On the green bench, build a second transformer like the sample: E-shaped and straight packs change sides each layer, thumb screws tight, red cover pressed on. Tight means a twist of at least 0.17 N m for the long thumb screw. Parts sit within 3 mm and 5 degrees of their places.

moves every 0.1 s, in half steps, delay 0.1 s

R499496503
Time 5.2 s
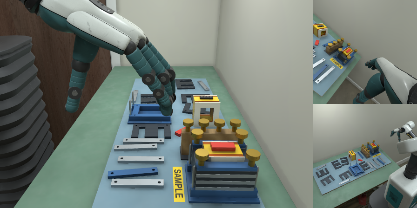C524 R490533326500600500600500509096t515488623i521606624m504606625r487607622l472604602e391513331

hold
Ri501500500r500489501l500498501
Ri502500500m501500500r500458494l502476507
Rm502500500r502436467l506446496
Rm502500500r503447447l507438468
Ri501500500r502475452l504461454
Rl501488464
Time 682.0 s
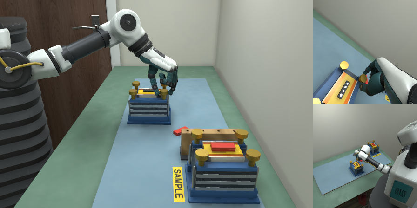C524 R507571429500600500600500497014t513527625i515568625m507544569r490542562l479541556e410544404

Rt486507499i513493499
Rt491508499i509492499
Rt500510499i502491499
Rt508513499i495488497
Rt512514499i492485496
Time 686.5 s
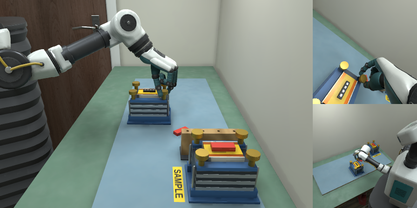C524 R507571429500600500600500497000t501537624i529558625m507544569r490542562l479541556e410544404

Rt513507499i494489496
Rt513508498i494489495
Rt513510497i494488495
Ri494488494
Rt512513495i494487494
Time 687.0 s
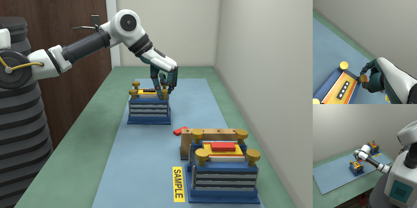C524 R507571429500600500600500497005t506533624i524561626m507544569r490542562l479541556e410544403

Rt512514495
Rt511515495i496486495
hold
Rt503498500i498502500
Rt501496499i500505500
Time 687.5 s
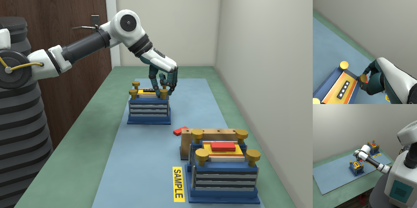C524 R507571429500600500600500497009t513530625i515564625m507544569r490542562l479541556e410544403

Rt499496500i501505500
Rt495498500i506502500
Rt489502500i511498500
Rt486506500i513494500
Rt489508500i510492500
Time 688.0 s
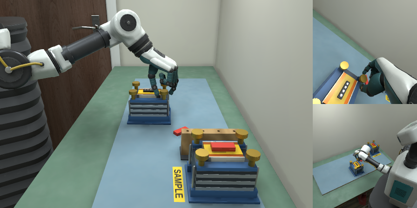C524 R507571429500600500600500497015t509526624i521568625m507544569r490542562l479541556e410544404

Rt497510500i503491499
Rt507513499i496488497
Rt512515498i492485496
Rt513508499i493489496
hold
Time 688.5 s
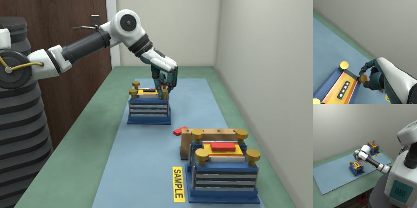C524 R507571429500600500600500497000t501537624i528559626m507544569r490542562l479541556e410544404

Rt513508498
Rt512510497i495489495
Rt512511496i494488495
Rt513512496i494488495
Rt512514495i495487495
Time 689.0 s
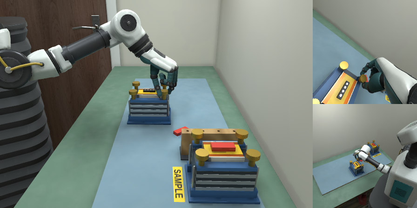C524 R507571429500600500600500497005t506533625i524561625m507544569r490542562l479541556e410544403

Rt511515495i496486495
hold
Rt503500500i497501500
Rt502497500i499504500
Rt501496499i500505499
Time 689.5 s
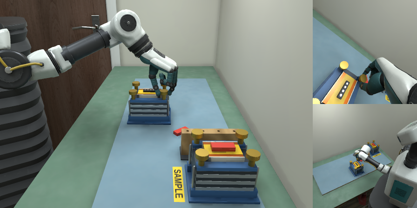C524 R507571429500600500600500497010t513529625i516564626m507544569r490542562l479541556e410544403

Rt497497499i503503499
Rt491500500i508500500
Rt486505500i512496500
Rt487508500i512493500
Rt494509500i507492500
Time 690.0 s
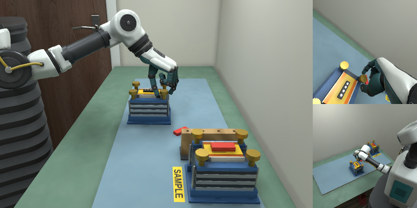C524 R507571429500600500600500497013t505527624i523567625m507544569r490542562l479541556e410544404

Rt503511499i499489498
Rt510514498i493486496
Rt512514498i492485495
Rt512507499i494489496
hold
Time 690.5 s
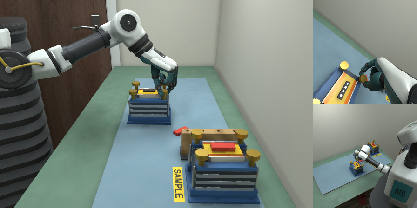C524 R507571429500600500600500497000t501538624i528559625m507544569r490542562l479541556e410544404

Rt513508498i494489495
Rt513510497
Rt513511496i493488494
Rt513512496i494487495
Rt513513495
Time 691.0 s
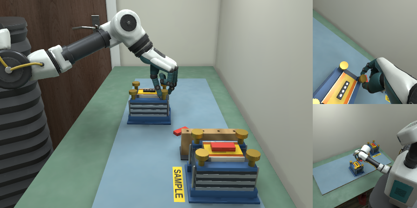C524 R507571429501600500600499497004t505533624i523562625m507544569r490542562l479541556e410544403

Rt512515495i498486495
Ri499485495
Rt502498500i498502500
Rt501495500i499505500
Rt498496500i502505500
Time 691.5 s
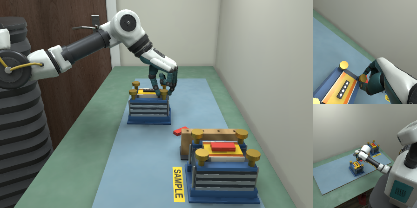C524 R507571429500600500600500497009t514530624i515564625m507544569r490542562l479541556e410544403

Rt494499500i507502500
Rt488503500i511497500
Rt486507500i513493500
Rt490508499i509492499
Rt499510499i501491498
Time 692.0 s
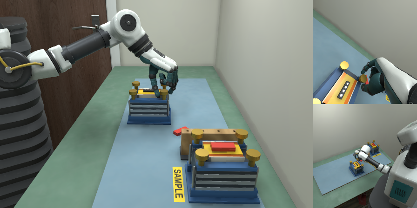C524 R507571429500600500600500497011t503529625i526565625m507544569r490542562l479541556e410544404

Rt508513499i495487497
Rt512514498i492485496
Rt513508500i494489497
Rt513508499
Rt513508498i495489495
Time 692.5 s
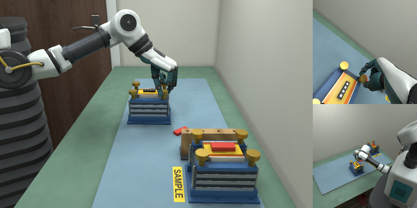C524 R507571429501600500600499497000t501537624i527559626m507544569r490542562l479541556e410544404

Rt513510497i494489495
Rt513511496i494488494
Ri494487495
Rt512514495i495487495
Rt511515495i495486495
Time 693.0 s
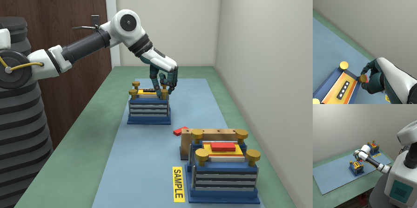C524 R507571429500600500600500497006t508532624i522562625m507544569r490542562l479541556e410544403

Rt510516495
Rt503499500i498501500
Rt501496499i500504500
Rt500496499i501505500
Rt496498500i504503500
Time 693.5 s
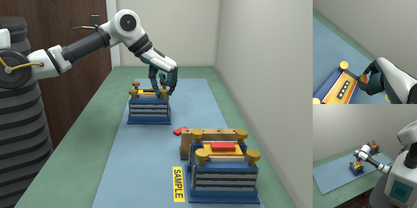C524 R507571429500600500600500497011t513528625i515565625m507544569r490542562l479541556e410544403

Rt490501500i510499500
Rt486506500i513495500
Rt487508500i511492500
Rt495509500i504492499
Rt505512499i497488497
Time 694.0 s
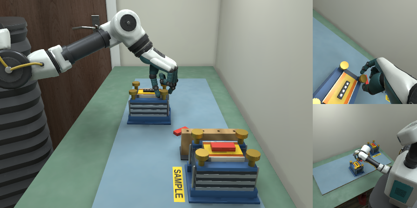C524 R507571429500600500600500497009t500530624i529564626m507544569r490542562l479541556e410544404

Rt512515498i493486496
Rt514509499
Ri494489496
Rt513508499
Rt512509497i494489495
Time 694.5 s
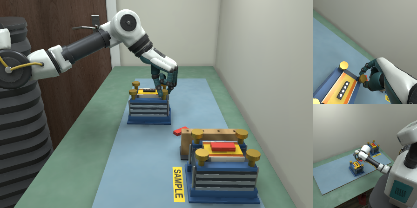C524 R507571429501600500600499497001t503536625i527559626m507544569r490542562l479541556e410544403

Rt513510497i494488495
Rt513511496i494488495
Rt513513495i495487494
Ri495486495
Rt511515495
